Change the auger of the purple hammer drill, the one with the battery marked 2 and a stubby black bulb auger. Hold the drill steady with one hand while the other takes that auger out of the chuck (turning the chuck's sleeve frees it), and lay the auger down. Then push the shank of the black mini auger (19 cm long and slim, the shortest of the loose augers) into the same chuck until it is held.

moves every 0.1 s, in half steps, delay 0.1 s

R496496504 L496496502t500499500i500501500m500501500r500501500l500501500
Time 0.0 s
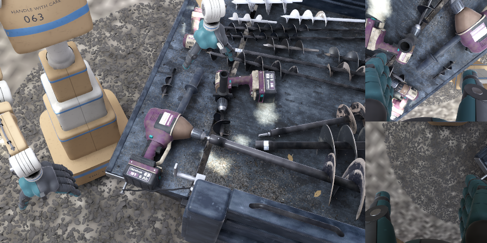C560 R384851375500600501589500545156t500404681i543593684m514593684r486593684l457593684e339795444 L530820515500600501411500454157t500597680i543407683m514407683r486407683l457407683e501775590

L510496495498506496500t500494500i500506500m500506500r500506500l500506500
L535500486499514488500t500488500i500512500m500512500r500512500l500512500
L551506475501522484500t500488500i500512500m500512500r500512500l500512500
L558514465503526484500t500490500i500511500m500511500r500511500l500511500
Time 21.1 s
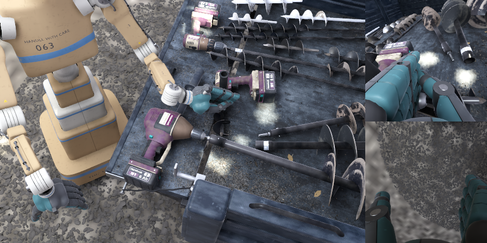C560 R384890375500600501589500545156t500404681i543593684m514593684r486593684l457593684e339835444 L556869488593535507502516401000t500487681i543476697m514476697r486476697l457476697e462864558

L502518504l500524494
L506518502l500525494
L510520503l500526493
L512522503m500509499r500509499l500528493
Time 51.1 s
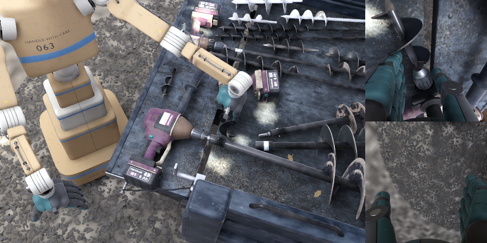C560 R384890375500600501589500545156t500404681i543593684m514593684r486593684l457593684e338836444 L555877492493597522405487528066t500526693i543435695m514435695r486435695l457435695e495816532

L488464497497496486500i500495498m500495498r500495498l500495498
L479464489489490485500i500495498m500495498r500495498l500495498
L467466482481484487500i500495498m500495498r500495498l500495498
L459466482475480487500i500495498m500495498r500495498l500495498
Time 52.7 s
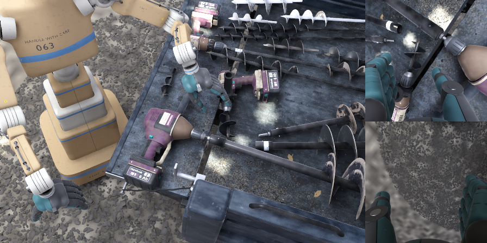C560 R384890375500600501589500545156t500404681i543593684m514593684r486593684l457593684e339835444 L532857482541586470411531468085t500526693i543416686m514416686r486416686l457416686e495833576

L487484523473480485500i500504500m500504500r500504500l500504500
L489486525475480485500i500504500m500504500r500504500l500504500
L491486528475480485500i500505500m500505500r500505500l500505500
L493486528475480485500i500505500m500505500r500505500l500505500
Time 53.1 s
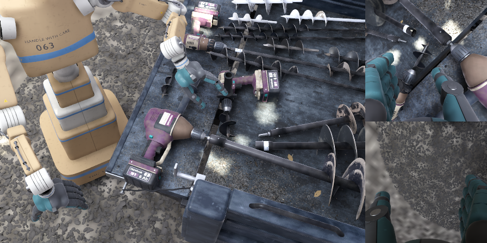C560 R384890375500600501589500545156t500404681i543593684m514593684r486593684l457593684e339835444 L530854488558571460422533446079t500526693i543422686m514422686r486422686l457422686e491833593

L494486530475480485500i500505500m500505500r500505500l500505500
L498488530475480485500i500505500m500505500r500505500l500505500
L500490530475480485500i500505500m500505500r500505500l500505500
L504492530475480483500i500505500m500505500r500505500l500505500
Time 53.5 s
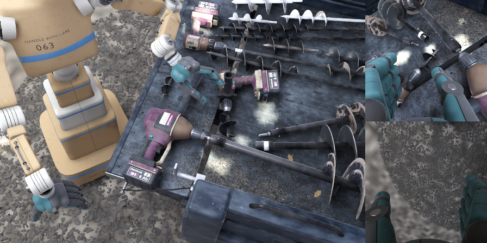C560 R384890375500600501589500545156t500404681i543593684m514593684r486593684l457593684e339835444 L530852494571556457435529429072t500526693i543428686m514428686r486428686l457428686e485838601

L506494530475478483500i500505500m500505500r500505500l500505500
L510498533475478485500i500505500m500505500r500505500l500505500
L514500531473480485500i500505500m500505500r500505500l500505500
L519504529473480483500i500505500m500505500r500505500l500505500
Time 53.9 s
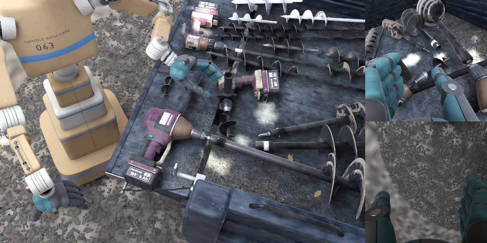C560 R384890375500600501589500545156t500404681i543593684m514593684r486593684l457593684e339835444 L532851499582541460448521417067t500526693i543433686m514433686r486433686l457433686e476846605

L523506529475478483500i500504499m500504499r500504499l500504499
L527510527475478483500i500504499m500504499r500504499l500504499
L531514526475478483500i500504499m500504499r500504499l500504499
L533514526475478483500i500504499m500504499r500504499l500504499
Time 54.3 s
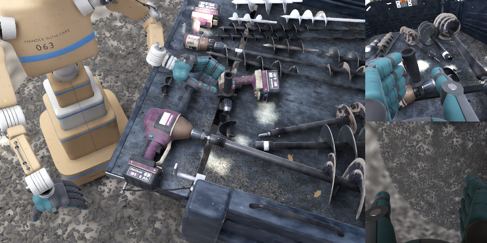C560 R384890375500600501589500545156t500404681i543593684m514593684r486593684l457593684e339835444 L539853506593521468466508406061t500526693i543439685m514439685r486439685l457439685e459858606

L529514524477480485500i500505499m500505499r500505499l500505499
L515508515485488489500i500504499m500504499r500504499l500504499
L504500504i500504499m500504499r500504499l500504499
Li500504499m500504499r500504499l500504499
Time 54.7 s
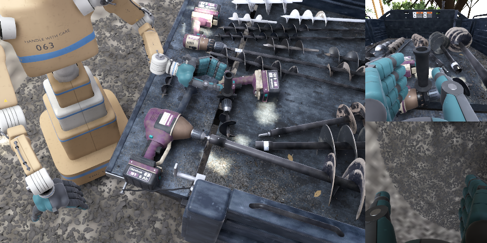C560 R384890375500600501589500545156t500404681i543593684m514593684r486593684l457593684e339835444 L543856509596510475475499403056t500526693i543445684m514445684r486445684l457445684e454862604

hold
L502496500
L520498493
L539500484
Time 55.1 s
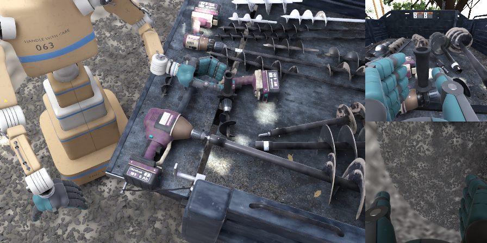C560 R384890375500600501589500545156t500404681i543593684m514593684r486593684l457593684e339835444 L545856508596510475475499403054t500526693i543447684m514447684r486447684l457447684e456861603

L545502482
L541502484
L533500488
L524498491
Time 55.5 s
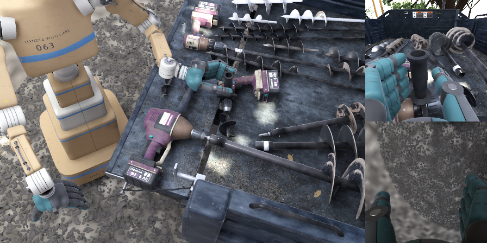C560 R385890375500600501589500545156t500404681i543593684m514593684r486593684l457593684e339835444 L555857505596510475475499403054t500526693i543447684m514447684r486447684l457447684e463859599

L512498497
hold
hold
Lt500480497i500511507m500511507r500511507l500511507
Lt500442481i500534512m500534512r500534512l500534512
